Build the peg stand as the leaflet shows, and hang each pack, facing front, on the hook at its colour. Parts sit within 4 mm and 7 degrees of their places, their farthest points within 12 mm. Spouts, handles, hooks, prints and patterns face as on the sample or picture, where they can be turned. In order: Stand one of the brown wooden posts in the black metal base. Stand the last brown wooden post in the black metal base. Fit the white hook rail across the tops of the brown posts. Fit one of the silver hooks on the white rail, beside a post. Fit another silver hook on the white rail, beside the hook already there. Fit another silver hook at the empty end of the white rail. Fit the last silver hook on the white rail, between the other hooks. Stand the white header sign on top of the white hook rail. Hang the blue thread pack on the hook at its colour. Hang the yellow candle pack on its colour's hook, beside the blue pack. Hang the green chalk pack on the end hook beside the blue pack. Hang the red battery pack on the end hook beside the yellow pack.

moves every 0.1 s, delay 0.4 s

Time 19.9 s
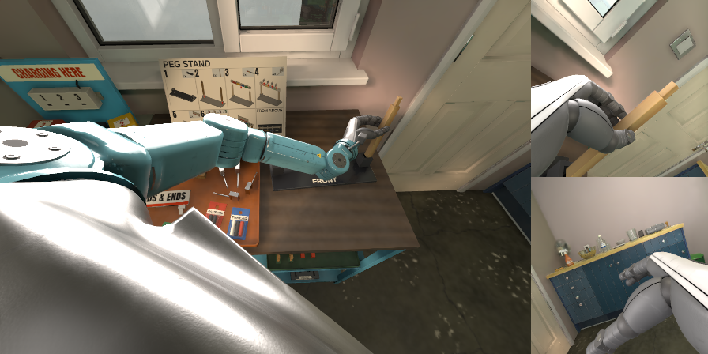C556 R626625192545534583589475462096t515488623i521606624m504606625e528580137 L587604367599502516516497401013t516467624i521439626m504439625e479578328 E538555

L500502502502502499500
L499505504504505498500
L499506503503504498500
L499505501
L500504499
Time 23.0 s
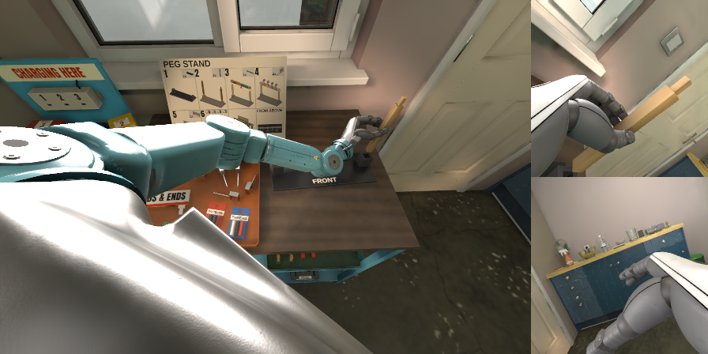C556 R626625192545534583589475462096t515488623i521606624m504606625e528580137 L587605368599500510510502401013t514467625i521440625m505439625e480578327 E538555

L500515500495499500500t502483495
L500510500i500509497
L500505501
L500505500
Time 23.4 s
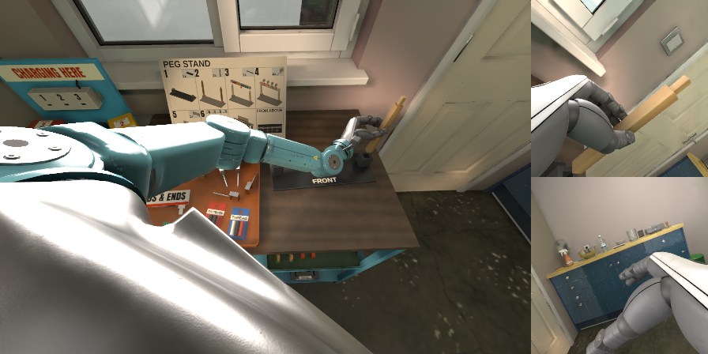C556 R626625192545534583589475462096t515488623i521606624m504606625e528580137 L587606368599500510510501401013t515468624i521440625m505439625e480579327 E538555

L500506500
L500506500
L500505500
hold
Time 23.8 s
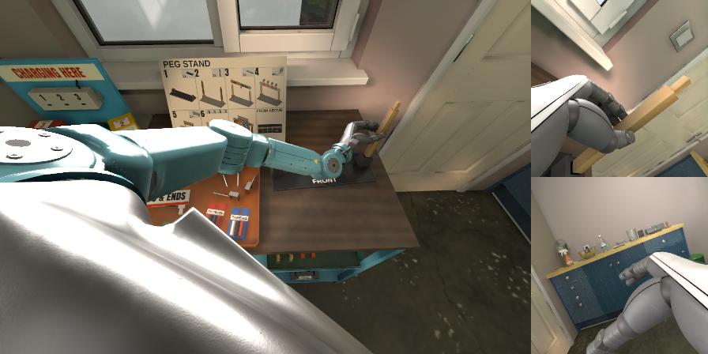C556 R626625192545534583589475462096t515488623i521606624m504606625e528580137 L587610368599500511511497401013t515467625i521440625m505439625e481580325 E538555

hold
hold
L499504500t503475490i499515494m500509496
L499507500t504466484i499521491m500512494
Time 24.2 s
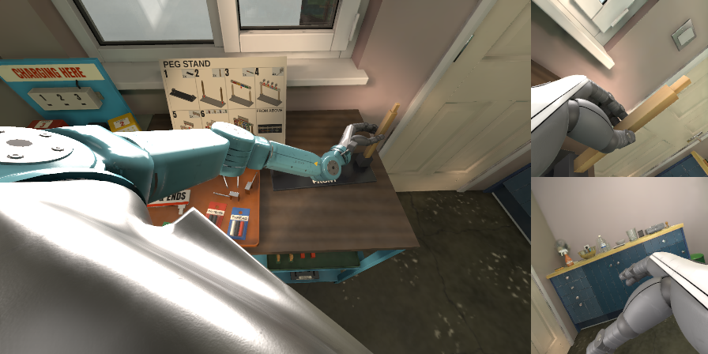C556 R626625192545534583589475462096t515488623i521606624m504606625e528580137 L588612368599500511511497401013t515467625i521440625m505439625e482581324 E538555

L500508500
L500507500t504466484i498522491
L500505500
hold
L500500501500499500500
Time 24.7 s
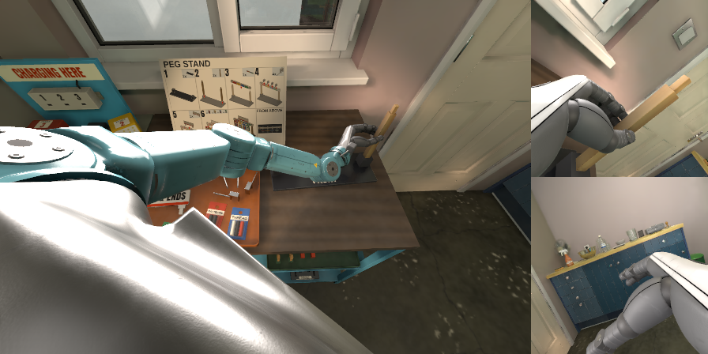C556 R626625192545534583589475462096t515488623i521606624m504606625e528580137 L587613368599500511511497401012t516467624i522440625m505439625e483581324 E538555

hold
hold
hold
L501503503498502500500i490519491m500510496
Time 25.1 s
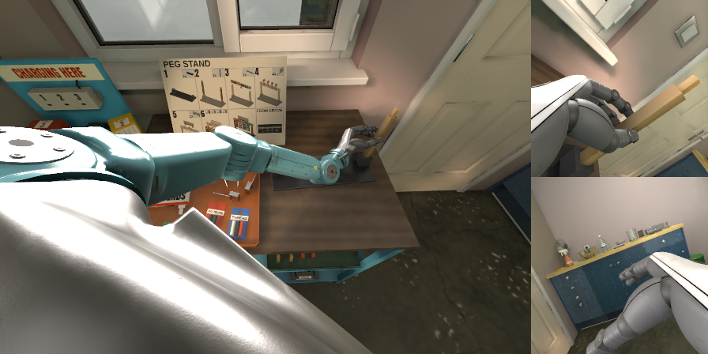C556 R626625192545534583589475462096t515488623i521606624m504606625e528580137 L587615368599500511511497401012t519469625i531444625m505441624e484582323 E538555

L501506505495504500500
L500511504t501463483i490520490
L499514502
L500516499t502463482
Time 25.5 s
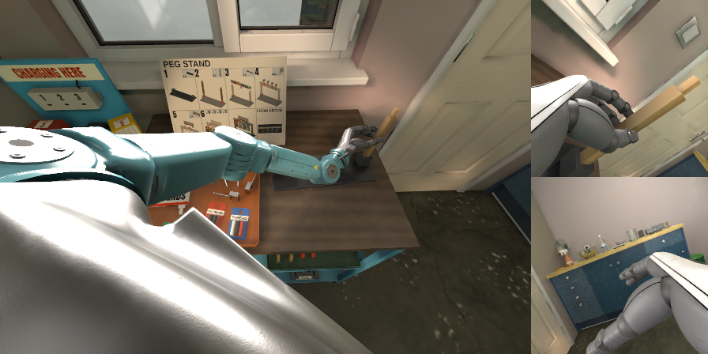C556 R626625192545534583589475462096t515488623i521606624m504606625e528580137 L587615368599500512512496401012t519469625i530444625m505441624e484582323 E538555

L500515499499501501500i499520491
L500512499
L500511499t506465483i502519492
L500510499499500501500
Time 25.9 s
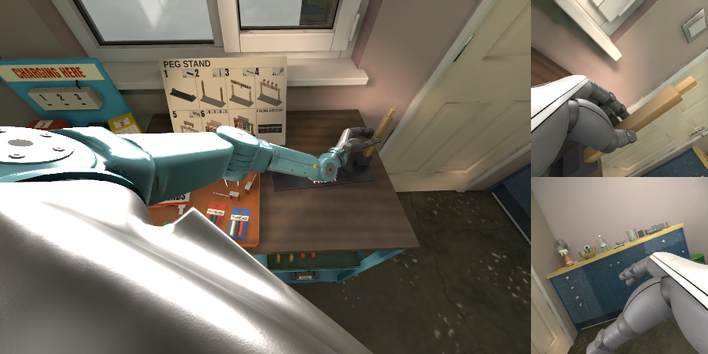C556 R626625192545534583589475462096t515488623i521606624m504606625e528580137 L587618369600500508509492401012t516468625i521441625m504440625e485582322 E538555

hold
hold
Lt502465483i499520491
hold
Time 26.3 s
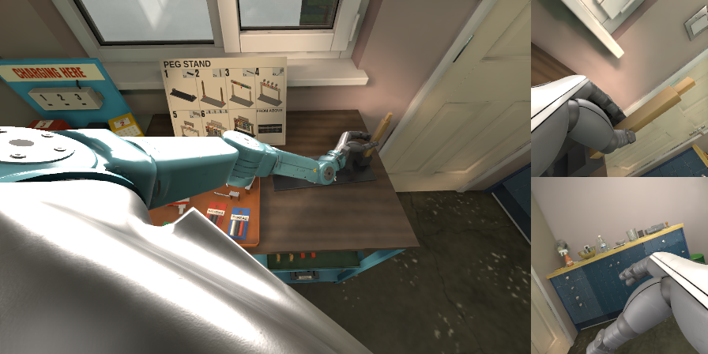C555 R626625192545534583589475462096t515488623i521606624m504606625e528580138 L588621370600500508508493401012t516467625i518441625m504440625e488583320 E538555

L500506499499500501500
L499504499501500500500
L499502498t501481494i500510497m500506498
L500502499500500500500t501500500i501500500m500501500
L500503499500500500500t501501500i500499500m500499500
Lt501501500i500499500m500498500
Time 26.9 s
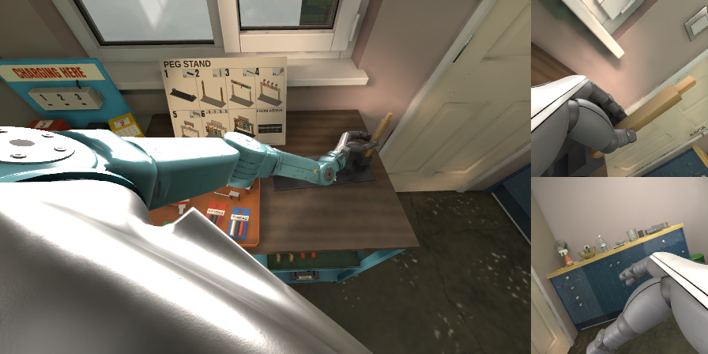C555 R626625192545534583589475462096t515488623i521606624m504606625e528580138 L588621370600500508508493401012t517467624i520441625m504440625e488583319 E538555

Lt500501500i499498500m500498500
Lt499502500i500498500m500498500
Lt498507499i500493499m500493499
Lt498505500i501494500m500494500
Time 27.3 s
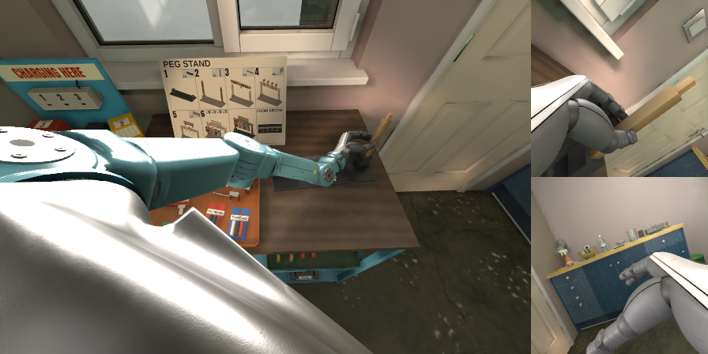C556 R626625192545534583589475462096t515488623i521606624m504606625e528580137 L587621369600499509509494401016t517470625i520440626m504439625e488583319 E538555

Lt498503500m500496500
Lt499500500
hold
hold
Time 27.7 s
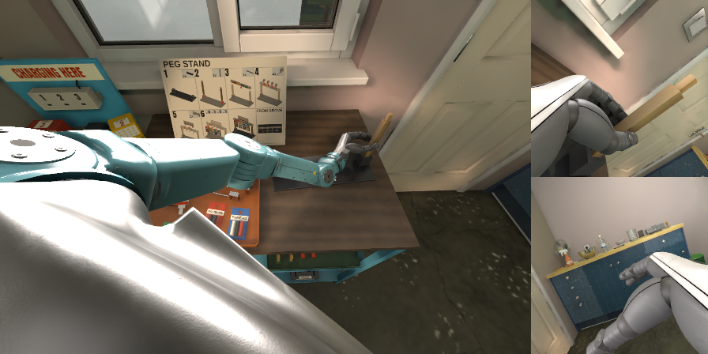C556 R626625192545534583589475462096t515488623i521606624m504606625e528580137 L587622369600499509509494401021t517472625i520436625m504435625e488583318 E538555

L496497500
L491493500
L484488502
L481482505500501500500
L481471515
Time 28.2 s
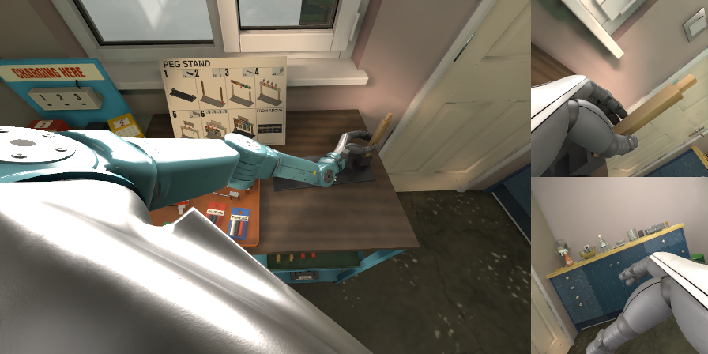C556 R626625192545534583589475462096t515488623i521606624m504606625e528580137 L587622369600499509509494401028t515475625i521432626m504431625e488583318 E538555

L483463524501502500500
L484459528501501500500
L485460527500499500500
L488463521
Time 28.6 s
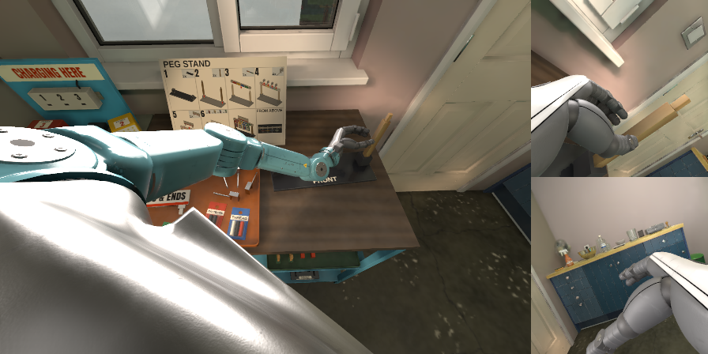C556 R626625192545534583589475462096t515488623i521606624m504606625e528580137 L581616370600500508508494401028t515475625i521432626m504431625e478582325 E538555

L491469515
L495482508
hold
hold
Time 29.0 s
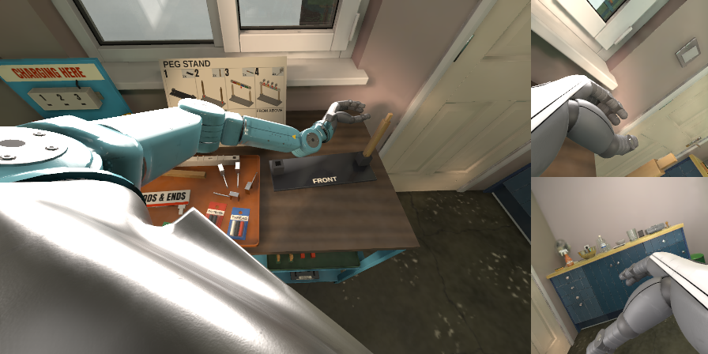C556 R626625192545534583589475462096t515488623i521606624m504606625e528580137 L575601380600500508508495400028t515475625i521432626m504431625e467574334 E538555

hold
hold
hold
L501500499498500499500
L501501498494499496500
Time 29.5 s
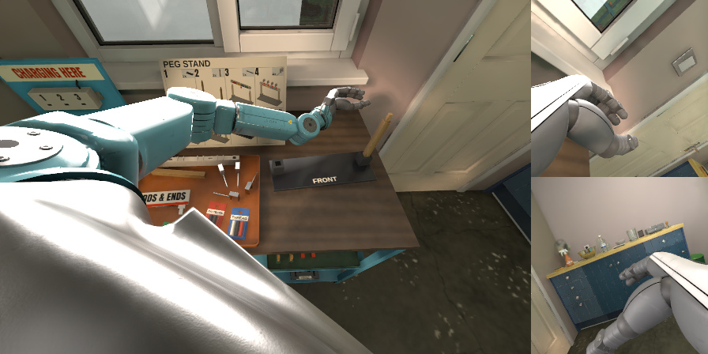C556 R626625192545534583589475462096t515488623i521606624m504606625e528580137 L572593384600500508508495400028t515475625i521432626m504431625e463569337 E538555

L501502495489499493500
L500504494484499489500
L499503493478498485500
L498505491472497481500
L497505491467496478500e495518490
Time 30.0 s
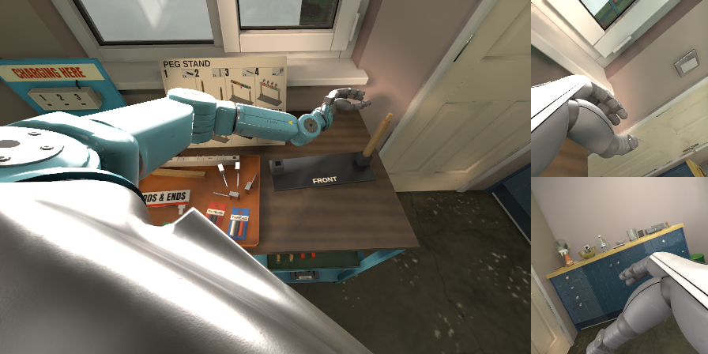C556 R626625192545534583589475462096t515488623i521606624m504606625e528580137 L573593384600497509509489401028t515475625i521432626m504431625e464570337 E538555

L495507492463496474500e493522487
L491507493459494471500e492523485
L488508494455493468500e490523484
L484510495452491465500e488524481
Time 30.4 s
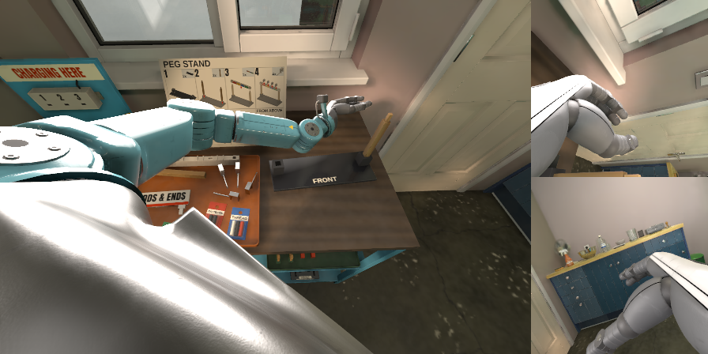C556 R626625192545534583589475462096t515488623i521606624m504606625e528580137 L572594381596478517505454411028t515475625i521432626m504431625e463574335 E538555

L479512498450489463500e486525479
L474512500448487461500e484525476
L468513501447486459500e482524474
L463513502447484458500e479523472
